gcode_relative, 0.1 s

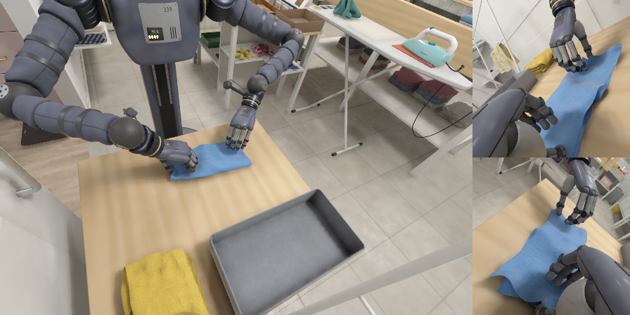R 512 -85 823, 0 0 -100, -1 100 0, 36, tips 15 21 124, 21 72 125, 4 73 125, -13 72 122, -28 75 109. L 483 117 824, 24 -29 -93, -67 64 -38, 30, tips 15 -24 124, 21 -69 125, 4 -70 125, -13 -70 121, -28 -72 109. Base. Camera 929 -160 1389, -52 36 -77, 44 89 12

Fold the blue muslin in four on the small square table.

T1 G91 G1 X-0.1 Y1.0 Z-1.4 A0.0 B0.0 C0.0 S26.9
T2 G91 G1 X0.0 Y0.0 Z0.0 A0.0 B0.0 C0.0 S34.9
